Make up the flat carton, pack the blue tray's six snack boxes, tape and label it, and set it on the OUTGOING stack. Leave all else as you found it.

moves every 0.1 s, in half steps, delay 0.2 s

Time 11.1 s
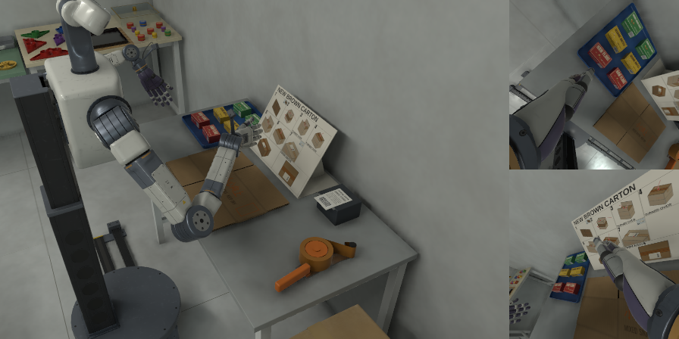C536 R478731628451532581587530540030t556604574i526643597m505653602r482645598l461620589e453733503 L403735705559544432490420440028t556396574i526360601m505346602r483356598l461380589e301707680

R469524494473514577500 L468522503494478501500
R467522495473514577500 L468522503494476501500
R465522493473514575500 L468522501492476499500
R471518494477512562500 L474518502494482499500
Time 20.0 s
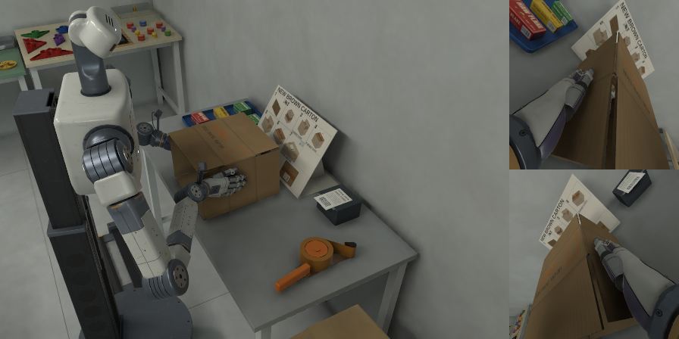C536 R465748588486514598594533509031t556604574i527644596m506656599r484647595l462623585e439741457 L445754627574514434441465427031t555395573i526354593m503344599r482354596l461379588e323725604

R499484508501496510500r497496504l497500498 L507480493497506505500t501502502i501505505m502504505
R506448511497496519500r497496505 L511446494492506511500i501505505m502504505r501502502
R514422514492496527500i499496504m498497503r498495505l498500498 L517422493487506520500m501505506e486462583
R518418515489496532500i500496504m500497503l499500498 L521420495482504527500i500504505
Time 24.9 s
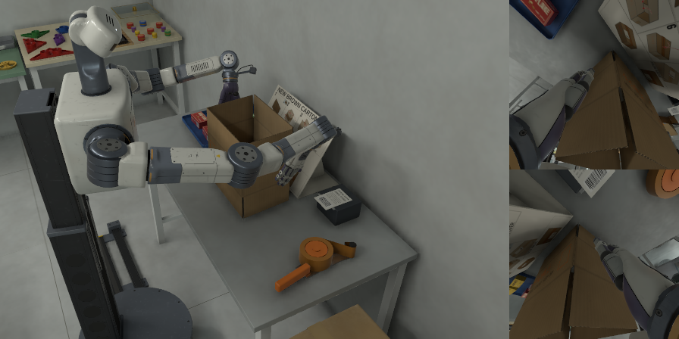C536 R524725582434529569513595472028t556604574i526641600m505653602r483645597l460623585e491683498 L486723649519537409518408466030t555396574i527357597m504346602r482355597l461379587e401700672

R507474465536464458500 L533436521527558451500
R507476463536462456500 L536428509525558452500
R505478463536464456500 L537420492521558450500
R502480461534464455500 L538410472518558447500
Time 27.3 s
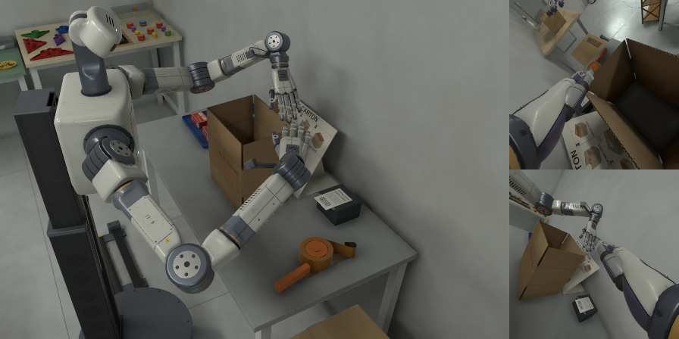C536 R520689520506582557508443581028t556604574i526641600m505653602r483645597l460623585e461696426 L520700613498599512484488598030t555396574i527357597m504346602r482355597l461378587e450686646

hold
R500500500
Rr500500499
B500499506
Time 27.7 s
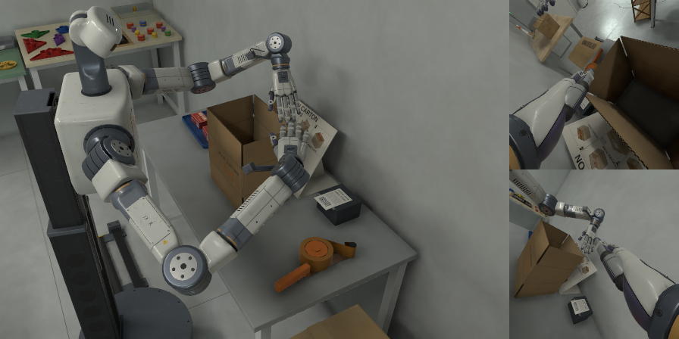C536 R520690521506582557508443581028t556604574i526641600m505653602r483645598l460623585e461696426 L520700614498599512484488598030t555396574i527357597m504346602r482355597l461378587e450686646

Rr500500499 B501497518
B501495532
L500502502 B501493545
B502492556
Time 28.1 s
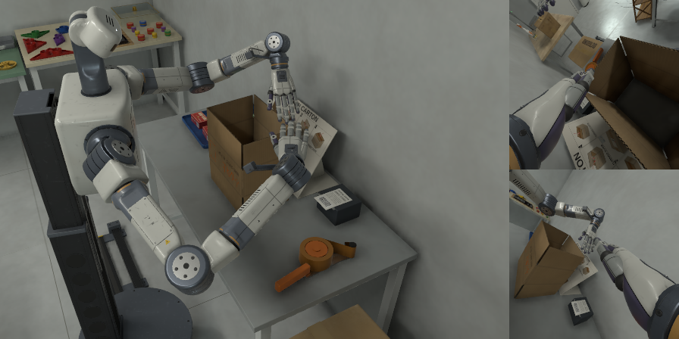C536 R521690525504582557505442582028t556604574i526641600m505653602r483645597l460623585e467696429 L517700617498599512481488597030t555396574i527357597m504346602r482355597l461378587e445686648

B502490565
B502489571
B501488576
B500487578
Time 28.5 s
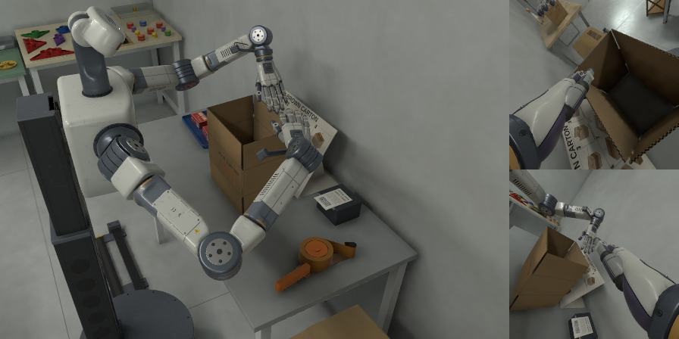C536 R522690546494582557492443582028t556604574i526641600m505653602r483645597l460623585e487696443 L504700636496599511464488593030t555396574i527357597m504346602r482355597l461378586e426686655

B500488575
B499488572
B498490565
B498491556
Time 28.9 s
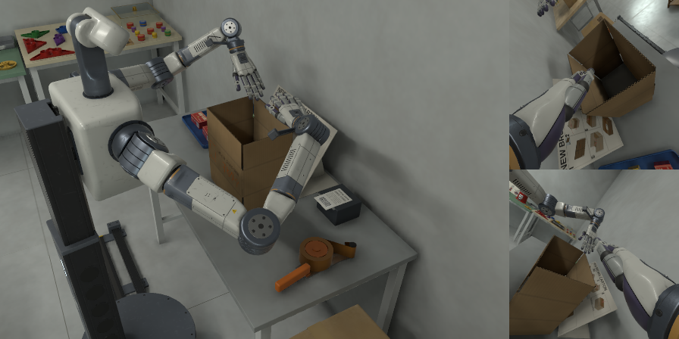C536 R518690572481582554474443578028t556604574i526641600m505653602r483645597l460623585e506696464 L480700656493599510444488582030t555396574i527357597m504346602r482355597l460378586e400686657

B499493546
B499495533
R502500500 B499498519
hold
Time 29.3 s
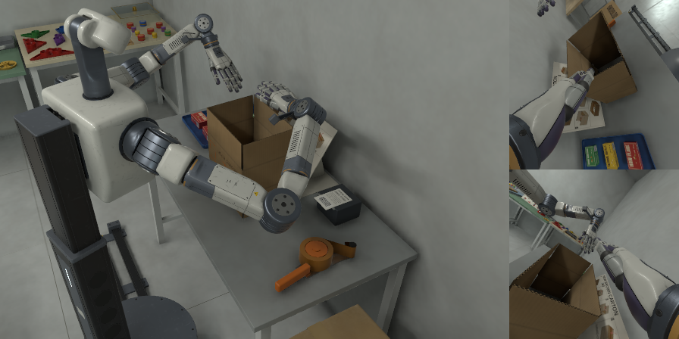C536 R512690589473582551462443573028t556604574i526641600m505653602r483645597l460623585e516696478 L460700666492599509432488573030t555396574i527357597m504346602r482355597l460377586e383686655

hold
hold
hold
hold
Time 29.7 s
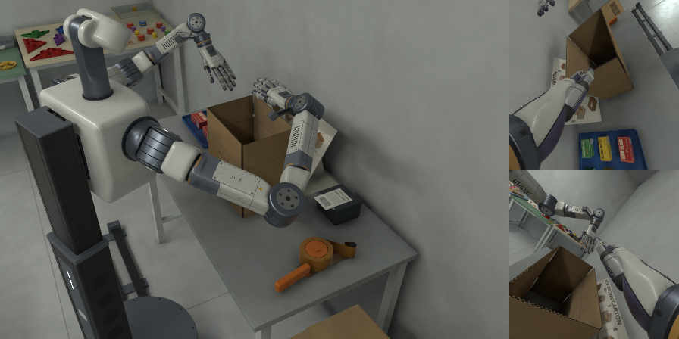C536 R510689592472582550460443572028t556604574i526641600m505653602r483645597l460623585e516696480 L457700668492599509431488571030t555396574i527357597m504346602r482355597l460377586e382686655

hold
Rt502499500i500502497
Rt520484506i499501498m500498501r500500501
Rt530453522i497495503m499494503r501497503l501500500 Ll499499498
Rt515421536i496494504m499484506r503495504l504501499
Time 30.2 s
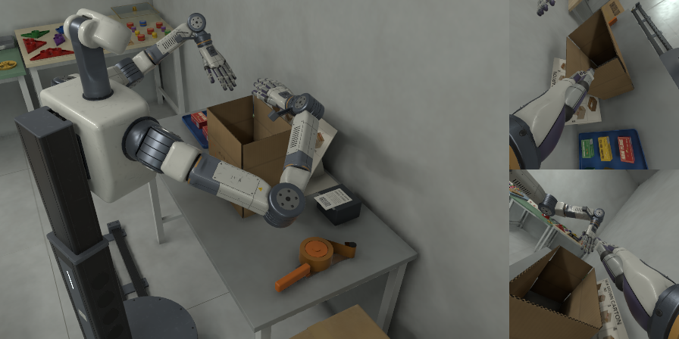C536 R510689592472582550460443572029t557603575i526641600m505653602r483645597l460623585e516696480 L457700668491599509431488571030t555396574i527357597m504346602r482355597l460377586e382686655

Rt475401535i496491505m499484504r504489506l507502498
Rt434404512i498494503m500486501r504489504l507502498
Rt442440498l505501499
Rt464468488
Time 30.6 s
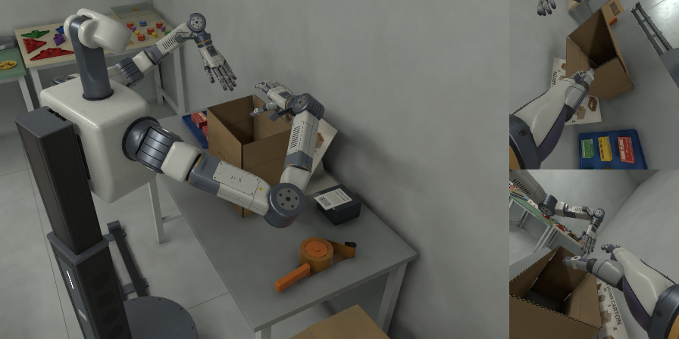C536 R510690592472582550460443572096t566511616i521632606m504635609r486636603l466624584e516696480 L458700668491599509431488571030t555396574i527357597m504346602r482355597l460378587e382686655

Rt491488493m500499500
Rt496495495
R498506500t497499498 L500506502
R495542505500502500500t496500499 L499542508500502500500
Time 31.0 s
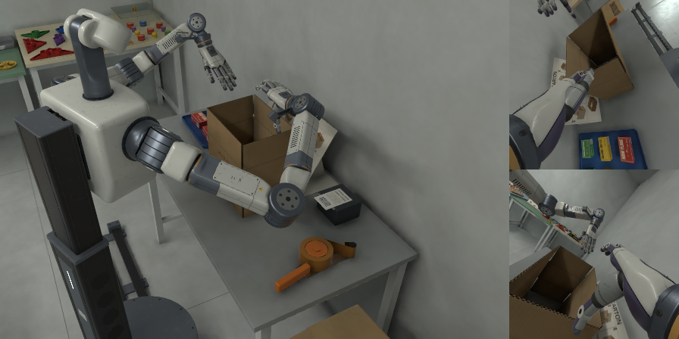C536 R511690592472582550460443572096t518464608i521630607m504631608r488631604l469625584e516696480 L458700668491599509431488571030t555396574i527357597m504346602r482355597l460378587e382686655

R492576511t499500499 L500578512
R487576522500502500500 L507578503500502500500
R483554533 L514554488
R478530540 L519526467502502502500
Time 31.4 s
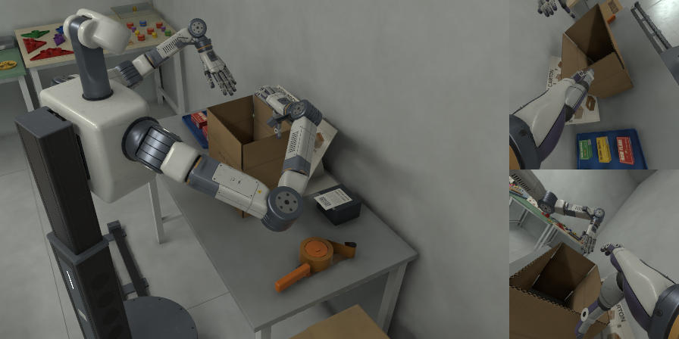C536 R509699593473582550461443572096t515464606i521630607m504630608r488631604l469625584e514701479 L457710669491599508432488572030t555396574i527357597m504346602r482355597l460378587e380691654

R476512542 L522508456505500503500
R474506544 L525498452507500505500m500499498
R474508546 L527502451507500507500m501499498
R476516546t500501501e501508534 L527508453507502507500m501499498
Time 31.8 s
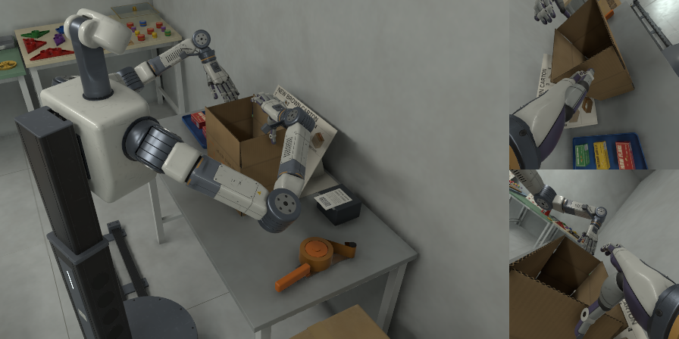C536 R505705601473582550461443572096t515463605i521630607m504630608r488631604l469625584e514704486 L461715663490599511432485572029t555396574i527357597m504348604r482355597l460378587e383694652

R478524542 L524516456507502507500m501497497
R479532537t499501501 L522524458507502507500m502496495
R481538535 L521530463507502507500m502495494
R484542531 L520534469507502507500
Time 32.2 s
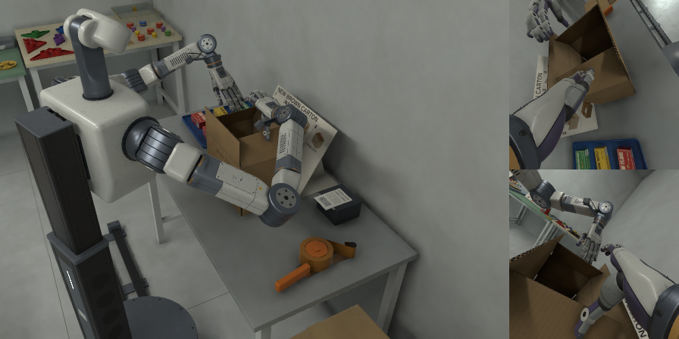C536 R500709611473582550461443573096t515463605i521630607m504630608r488631604l469625584e514706493 L466717653485598516433478571028t555396574i527357597m503350606r482355597l460378587e387695650

R488546526t499501502 L516538473507500509500m503497497
R489552520 L513542478507500509500
R492554515 L506536489507502507500m502498499
R496540511498500498500t499501501 L494490511500502502500l500498498
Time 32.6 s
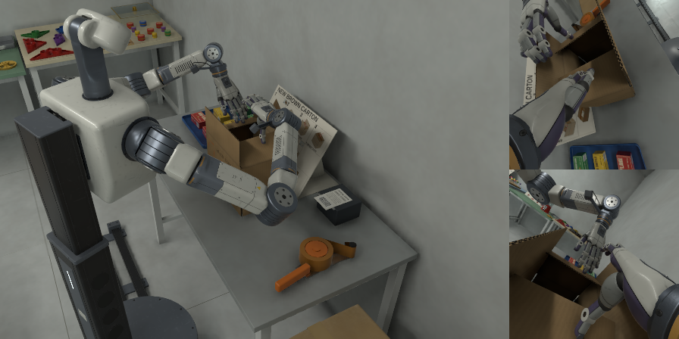C536 R497717615473582550461443573096t515463606i521630607m504630608r488631604l469625584e511711497 L469723648481596520434472570030t555396574i527357597m504346601r482355597l460378587e390698648

R497524508491500495500t500501501 L481436533495502497500m502499499
R497514507489500494500 L472404545490500489500m501499498
R497514505487500492500 L467406539490496485500m500500499l500499498
R499514504485502492500t500501500 L468430515489492479500m499498498
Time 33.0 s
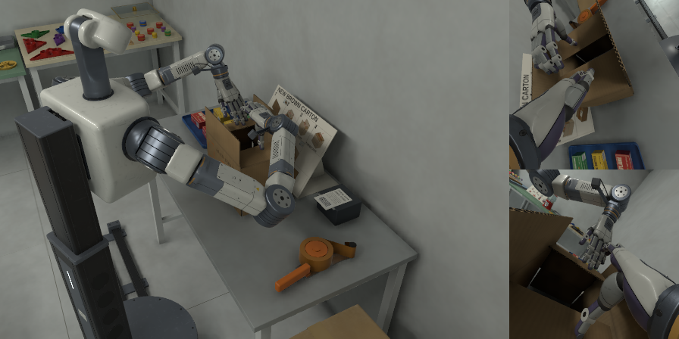C536 R497724617476586545459449576096t515464607i521630607m504630608r488631604l469625584e511711499 L467715653483597518434475571030t555396574i527357597m506345601r482355597l460376585e388694650

R500514502482502490500 L470458488488488473500m499499498l500500499
R500514500482500490500 L473488466487484470500l500501501e428546505
R500514500485500492500 L473504455487482468500m499501501
R500514500485500492500i500499500 L475512451487482468500m499502502
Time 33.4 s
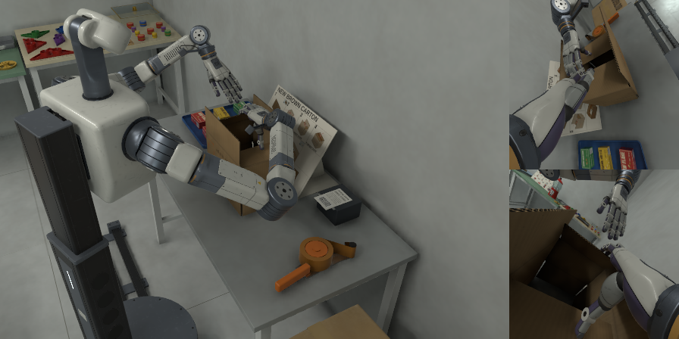C536 R496726617482592536457460581096t514465607i521630607m504631608r488631604l469625584e514707503 L461705653498599511427491567030t555396574i527357597m505345600r482355597l460376584e377697653

R502514498485500492500t501499499 L477512451487482470500
R504514497485500492500t502499499e508480515 L477512451487482470500m500501501
R504516497485500492500t502498499 L477512451489484469500
R504514497483500492500i500499501m500499501 L475514451489484467500
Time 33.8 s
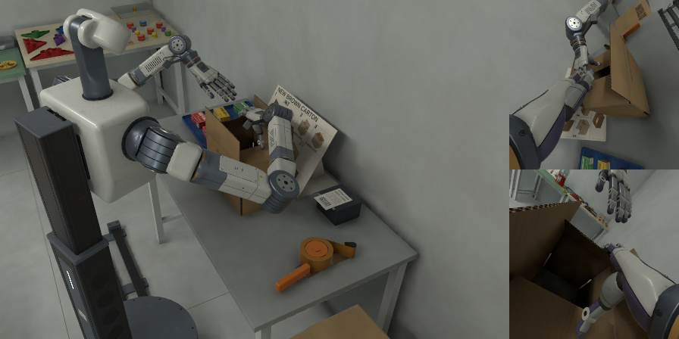C536 R497729617488596524455473585096t514465606i521630606m504631608r488631604l469625584e515704506 L457707641522598502418517555029t555396574i527357597m504347602r482355597l460377585e362709649

R502516498483500492500 L476514449487484468500
R502516500484500490500t501499500 L477514451487482468500
R502516500484500490500m500498501 L477514451489482469500
R502518498483500492500 L476516449489484467500
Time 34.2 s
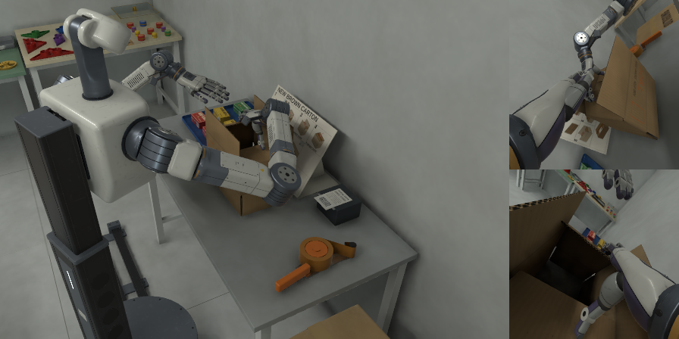C536 R497730616492599514454484587096t515463606i521630606m504631608r488631604l469625584e516701510 L453709632541591499419537545029t555396574i527357597m504347602r482355597l460377585e346721641

R502518498483500492500t499500500 L481518450489484467500
R504520499487500494500t498501500i500498501 L496530456495488466500
R504520499489500496500m500498502 L515542463503492467500
R502522500493500497500t500501500 L534556469511496466500
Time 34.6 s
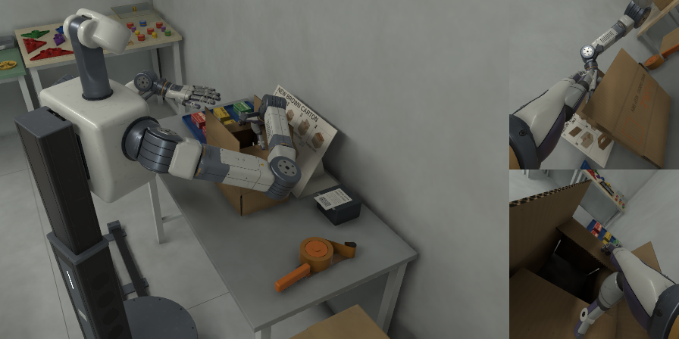C536 R497733616499600503453497588096t515463606i521629607m504631607r488631604l469625584e516699514 L449712621564577499427561531029t555396574i527357597m504347602r482355597l460377585e332732625

R502522500 L543562475513498468500
Rt500501501i500501500m500498502 L530544487511500480500
hold
L502502502
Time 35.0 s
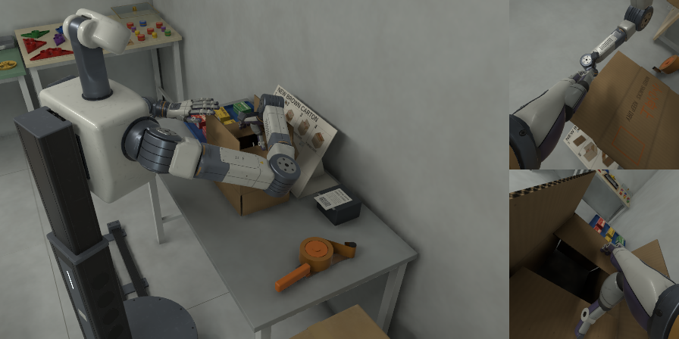C536 R498735616500600501453499588096t515463605i521629607m504631608r488631604l469625584e516699515 L456722616578562506440572535029t555396574i527357597m504347602r482355597l460377585e329738613

hold
R502510498 L502500500
hold
hold
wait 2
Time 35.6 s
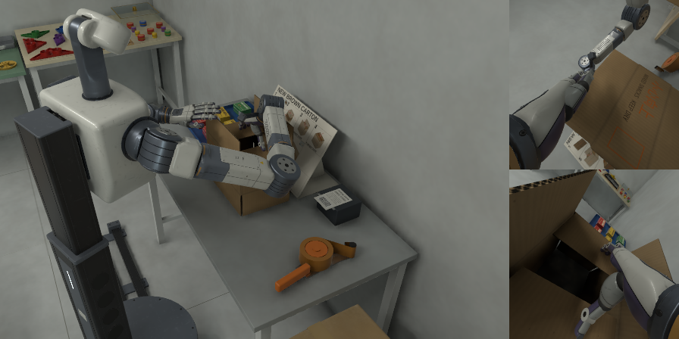C536 R498735616500600501453499588096t515463606i521629607m504631608r488631604l469625584e516699515 L456722615578562506441572536029t555396574i527357597m504347602r482355597l460377585e329738613

L502500502
hold
L502502502
L502502502
Rm499498502
hold
L507510503500500498500
L515524508501500494500
L524530515503500493500
L533524519
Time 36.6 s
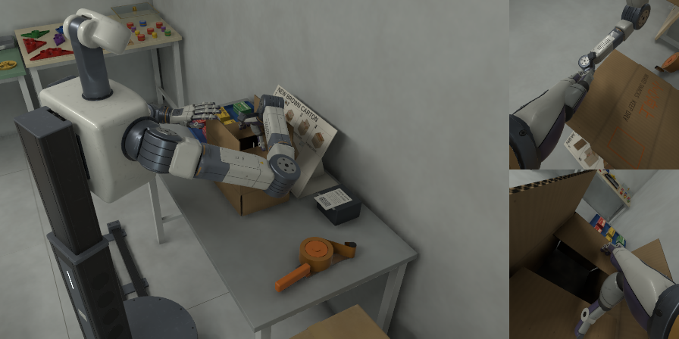C536 R498735616500600501453499588096t515463606i521629607m504631608r488631604l469625584e516699515 L457724616579561506441573536029t555396574i527357597m504347602r482355597l460377585e329738614

L537516521
L542514522
L540516522i499503504e541512502
Rm502497502 L539522520499498504500e538510500
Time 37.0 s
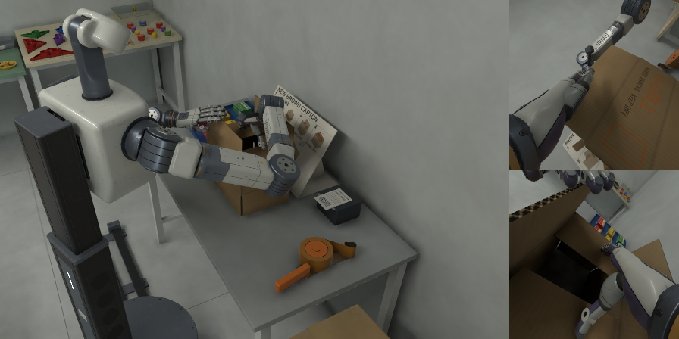C536 R498735616501600501453499588096t514463606i521629607m502631608r488631604l469625584e516699515 L464728620581558506444574537031t555396574i528353593m504347602r482355597l460377585e335739616

L537528521499498506500e539508502
Rm503497501 L537530521499498508500i498505506e535504507
Rt502500500 L531526518i499506507r500500499
Rt503500500m503497501 L518518510499498506500i499506508
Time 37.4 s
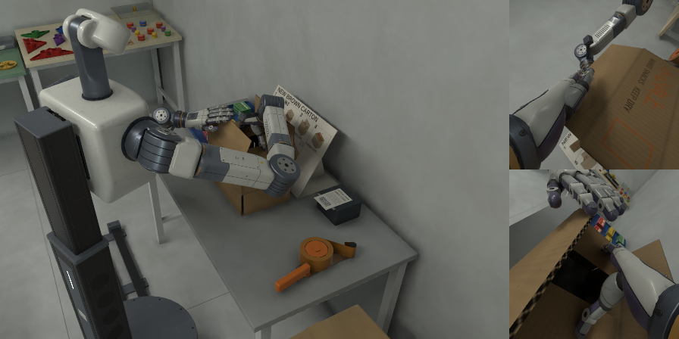C536 R498735616501600501453499588096t513463606i521629607m502631608r488631604l469625584e516699515 L471731623581559506443574536032t555396574i527352591m504346601r482355597l460377585e343740617

R502486500t503500501 L507512505i499507508r501500500
R506442501m503498502 L503508504497498507500i499508509r500500501
R511404506 L503510504497500508500i499507508
R516384510m500501500 L503510504498500510500i499508509
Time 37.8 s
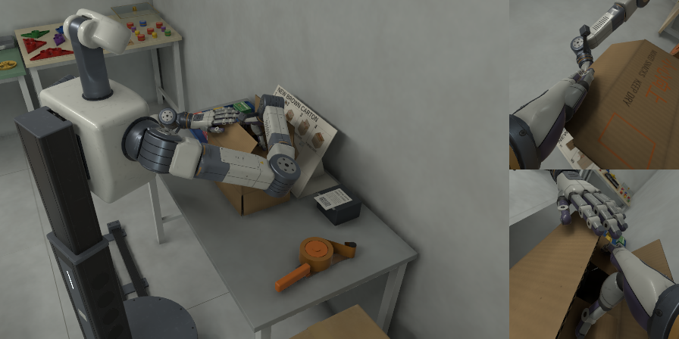C536 R498732616500600500453500588096t515463606i521629607m505629608r488631604l469625584e517697516 L474733625579560506442573535031t555396574i527354593m504347602r482355597l460377585e345740617

R515390494t499500500m498502499 L502512502496500513500
R513402468e518448485 L502516502496498513500i500508508r501502501
R513430435 L504518501494498515500r501502502
R509466408 L502518500492500517500m501501501r501500500
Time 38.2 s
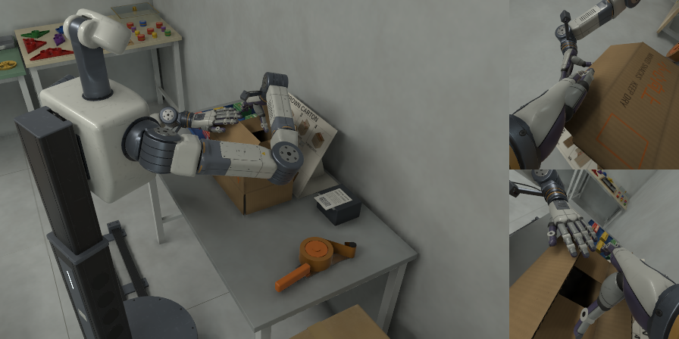C536 R501710615500600500453500588096t516463606i521629607m505630609r488631604l469625584e520687517 L474734625576565503438571533030t555396574i526356596m504346601r482354597l460377585e346740618

R506494390 L502518502493500519500r500499499
R505504386 L502520502493500519500i500507507
R503506386 L502520502493500519500
R503506386 L500520502493498519500i501507508
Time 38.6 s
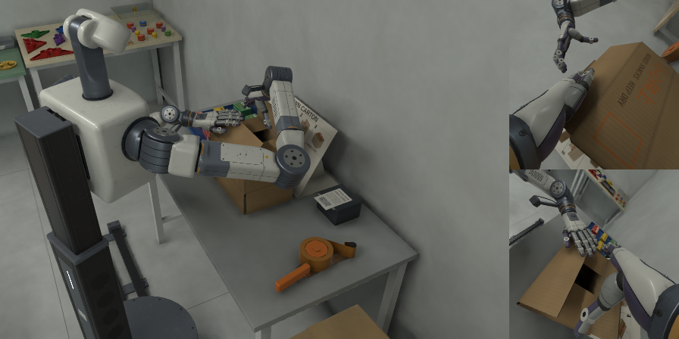C536 R502704593501600501453500588096t515463606i521629607m504630608r488631604l469625584e522685498 L474737625569573499431566529029t555396574i526357597m504347602r483355597l460377585e348739620

R503508386 L500520502495498519500m500501501
R503510384 L500520502493500519500i501507507
R502516405 L500520500493500519500
R501528441 L498520500494500517500i502506506m500499500
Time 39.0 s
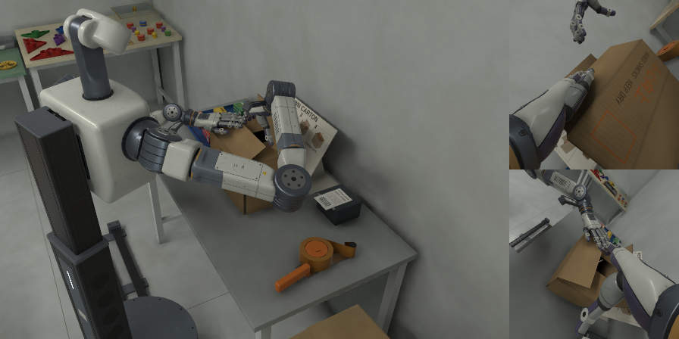C536 R502705573501600501453500588096t515463606i521629607m504630608r488631604l469625584e518682472 L474739625562578496425561526029t555396574i526357597m504347602r483355597l460377585e350739621

R503538477 L498520500496500515500
R501546496 L498520500496500513500
R502548502 L498522500496500513500m500500499
R502548500 L498520498498500512500
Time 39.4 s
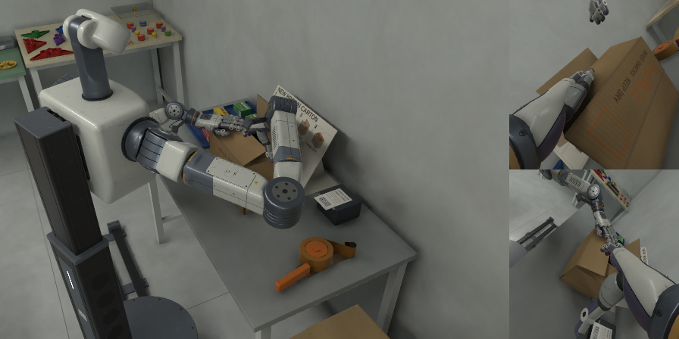C536 R502712562500600500453500588096t515463606i521629607m504630608r488631604l469625584e514679462 L473742625554584492419554523030t555396574i527357597m505346601r483355597l460377585e352738622

R502548500 L497518496498500512500m500500499
R500546500 L497518496496500513500m500500501
R500548500 L498520498496502513500i501505506
R500548500 L498518498496502513500m500501501
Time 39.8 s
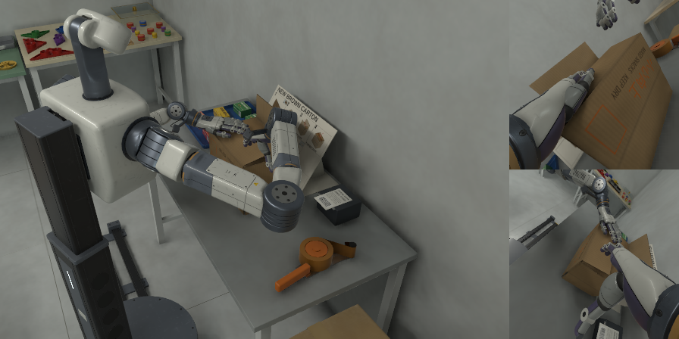C536 R502721562500600500453500588096t515463606i521629607m504630608r488631604l469625584e513681461 L473745624549587489416550521030t555396574i527357598m505346601r483355597l460377585e353738623

R502548500 L498518498496500513500t503501500i501505505
R500546502 L498520498498500512500i501503503
R502536502e500502500 L498522498498500510500
R502520502 Li501505504m500499498
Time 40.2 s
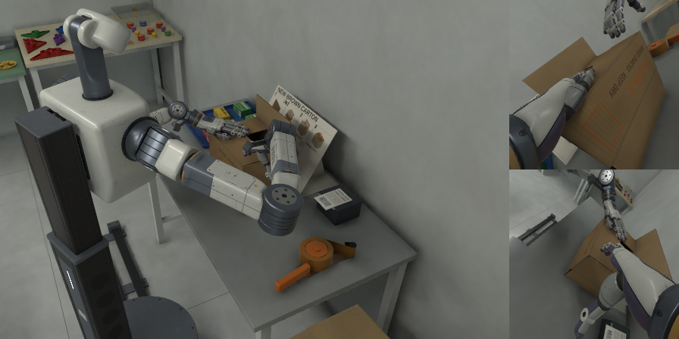C536 R502731562500600500453500588096t515463606i521629607m504630608r488631604l469625584e513684461 L472746624544589486413546520030t557397574i527357598m505347603r483355597l460377585e354737624

Li501505505
Lt500500501m499500499
Li501505506m499504503
Rm499498502 L500512500t498499501m499500499
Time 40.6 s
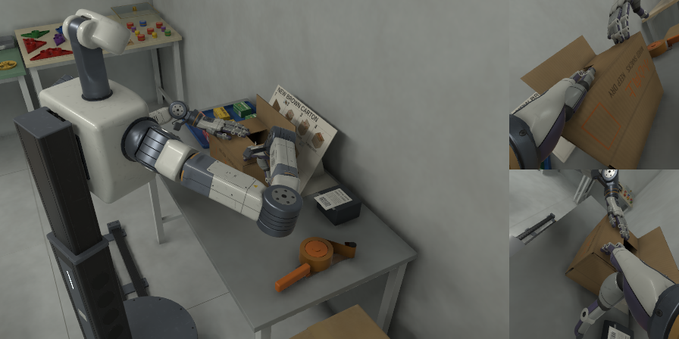C536 R502733562500600502453499588096t515463606i521630607m504632607r488631604l469625584e512683460 L472747624543589485413545519031t558397574i527357597m505346602r483355597l460377585e354737624

L500472502t495498501m500504502
L502426502t497499500i501505505m500500497
Rm499497502 L508388503501500506500t499500500i500502502m500499497
L510380501499498508500i499497496m500498498e556464540
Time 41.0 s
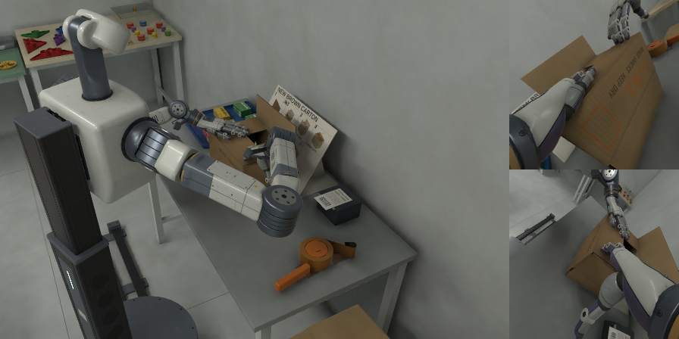C536 R502733562500600502453498588096t515463606i521630607m504632607r488631604l469625584e512683460 L472743624541590485412544519027t556396575i528360601m504349605r483355597l460377585e356736626

L519388493494494517500i499495495m500499501
L528398486488490526500m500501502
Rm500497503 L536412485485488533500m500500501
L540428486485488535500
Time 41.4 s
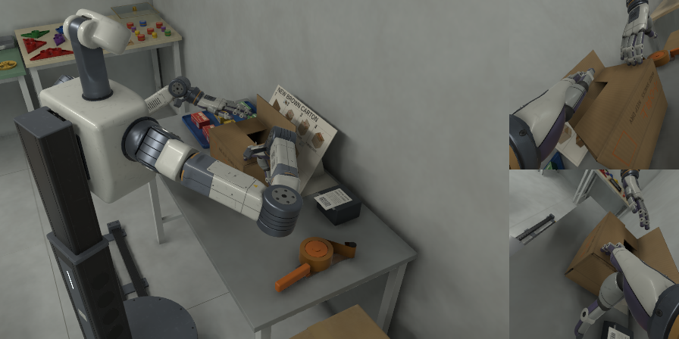C536 R502733562500600502453498588096t515463606i521630607m504631607r488631604l469625584e512683460 L474720623534593484408536516030t556397575i527357598m504346602r483355597l460377585e371727635

L559442491485490535500
Rm499496503 L581456498483494535500e611410512
L596478506481498535500e604400507
L597496512483498535500m500500499
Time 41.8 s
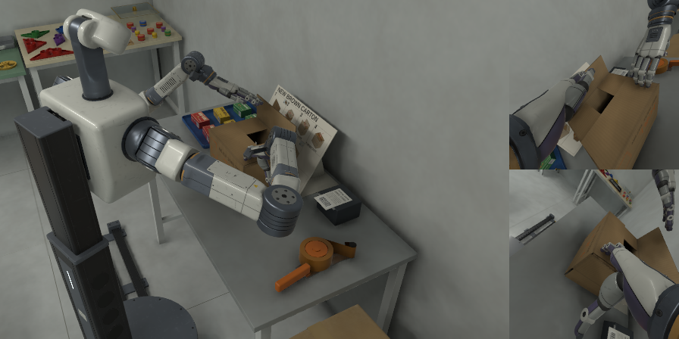C536 R502733562500600502453498588096t515463606i521630607m504631607r488631604l469625584e512683460 L484705620512596475401514505030t556397575i527356597m504346602r483355597l460377585e393711639

L555534506487498524500
Rm500495504 L509564493494500513500
L469566484500500498500
L454546476506500487500i500499499
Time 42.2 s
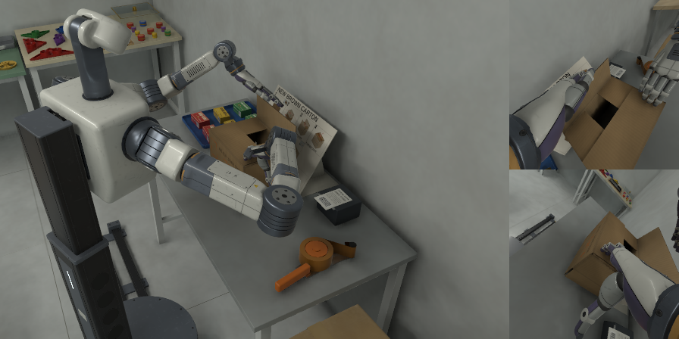C536 R503733562499600503453498588096t515463606i521630607m504632607r488631604l469625584e512683460 L497707620492593465400493504030t556397575i527356597m504347602r483355597l460377585e405702637

L453550469512500482500i499499499m500501502e427560509
Rm499495503 L462558463513500478500r499502502e426560503
L473564457515500476500i499501501
R504508499 L481568450514502474500m501504505r500503503
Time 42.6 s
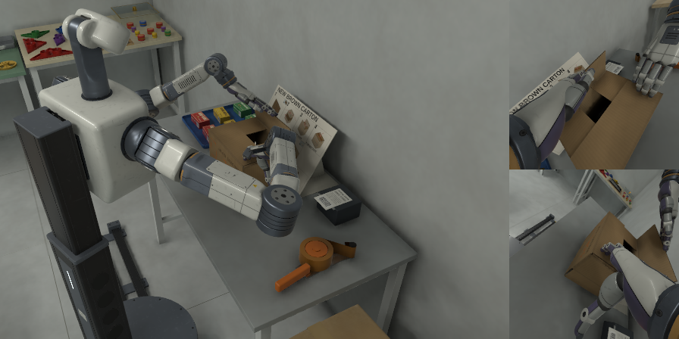C536 R502733562500600503453498588096t515463606i521630607m505631608r488631604l469625584e512683460 L490715616504596471400505504032t556397575i527355595m504344598r482353595l460375583e391713638

L484572460513502478500i499501501r501502503l501502503
L484576474512502482500m502504505r501502503l501502503
L481580483512502484500i499502502m502504505l502503504
Rm500496502 L482580487510502486500i498503502
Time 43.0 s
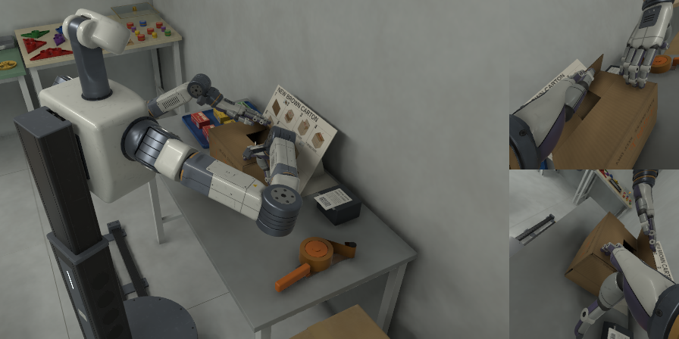C536 R502733562500600503453498588096t515463606i521630607m503630608r488631604l469625584e512683460 L486726609525595481404526504032t556397575i527355595m503345600r481355597l459376583e378726633

Rm501496502 L488576490509502491500i498503502r501501501
L495572493507502495500i498502502m502502502l501502503
Rm502496503 L497568496506502497500i498502501
R504502497m502496503 L497564496504500497500i498501501r502501501
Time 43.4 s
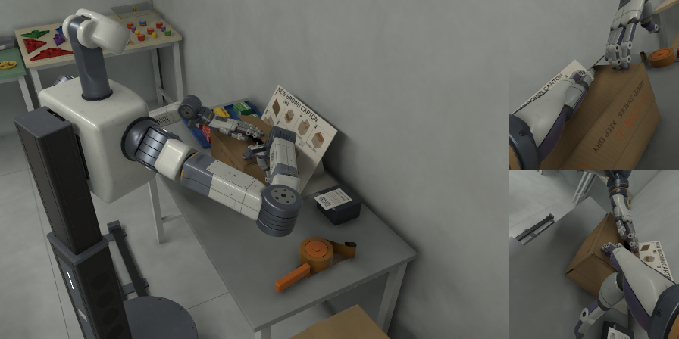C536 R502733562500600502453498588096t515463606i521630607m502630608r488631604l469625584e512683460 L483741606537592488408538507029t556397575i527358598m504347602r482355598l460378586e367733628

R506476489m502496503 L497546496i499501501l501504504
R511444480 Li500501502m501504504l501503502
R517424477m501501500 L498528498t499499500r501504505l501505505
R517428477m500503498 Li500503504l500504504
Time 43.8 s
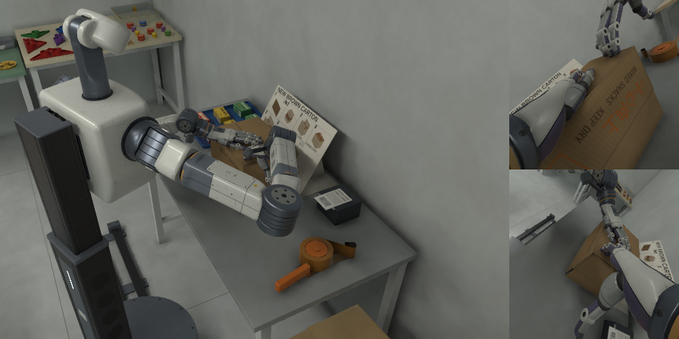C536 R503729560500600501453499588096t515463606i521630607m504627610r488631604l469625584e512680458 L483746606543590491410544508031t556397574i526356595m505345600r482353595l461376584e363736625

R510454486 Li500502503m501505506r501505506l500503504
Lt499500500
R504500501 L500528500t501500500r502506507l500504505
Lt499500500i501503504m501507507l500505506
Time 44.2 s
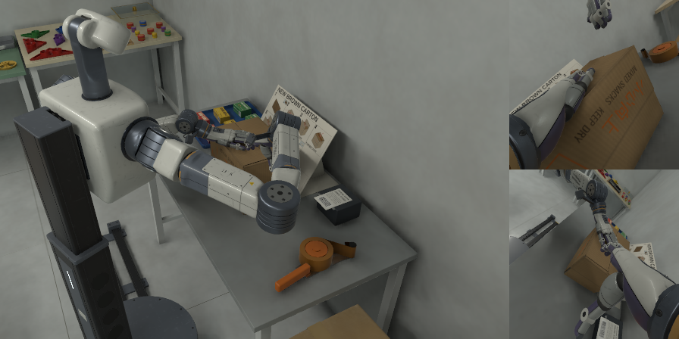C536 R505717556501600501453500588096t515463606i521630607m504630609r488631604l469625584e511676456 L483747606543590490410544508031t556396574i526356595m505345599r482353595l460375583e363736625

Lm500507508r501507508
Lr501507508
Lt501500500i500503504m500507508r501507508
R507504503 Lt500500501r501507508l500506506
Lt501500500i500502503r501508508
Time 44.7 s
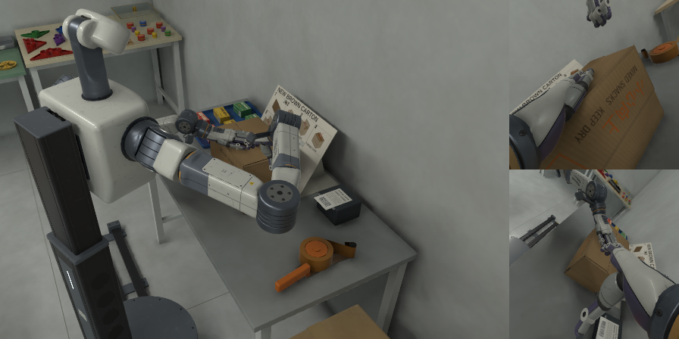C536 R505717557500600500453500588096t515463606i521630607m504630609r488631604l469625584e511676456 L483746606544589491411544508030t555396574i527356596m505346601r482354596l460376584e362736625

Lt501501500m500508508l500505505
Lt499500500i501503503r501508508l500505505
Lt501501500l500505505
Lt501500500i501502502r501507508
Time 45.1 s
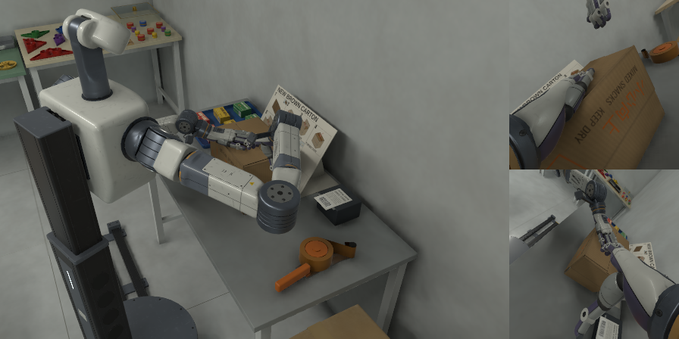C536 R505717557500600500453500588096t515463606i521630607m504630609r488631604l469625584e511677456 L483746606544589491411545508030t555396574i527356597m505346601r482355597l460377585e362736625

Lt499500500i500502502m500507508l500505505
Rt500504504i501496505m500498502r500495503 Lt499500500r501508508
Rt500511510i502491509m501491507r499468511l501488512 Ll500506506
Rt500518514i502483513m501483513r500425496l506446521 Lt499500500i500503503r501508508
Rt501519512i502483511m502480514r502420466l509420498 Lt500500501
